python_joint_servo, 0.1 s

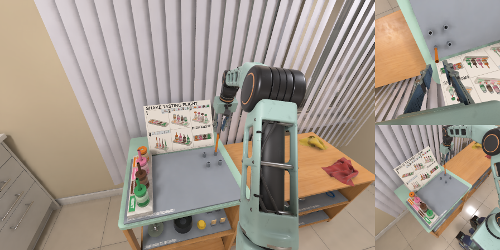R joints 21 39 9 71 -4 61 -13, 646 -161 218, 17 0 -99, 1 100 1, 33. Torso joints 384. Base. Camera 7 120 699, 81 -14 -57, -17 -99 0
arm.servo_j([0.375, 0.675, 0.162, 1.248, -0.062, 1.061, -0.223])
arm.gripper.move(0.033)
torso.move(0.384)
base.move(0.000, 0.000, 0.000)

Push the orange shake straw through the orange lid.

arm.servo_j([0.373, 0.679, 0.161, 1.256, -0.063, 1.048, -0.221])
